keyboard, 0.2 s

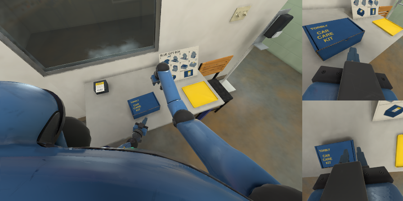R 37 668 563, -14 94 31, 92 0 39, 27. L -41 804 311, 34 39 86, 93 0 -37, 0. Base. Head 17 59. Camera 916, 0 86 52, 100 0 0

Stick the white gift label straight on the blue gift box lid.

R> f23 L> f22
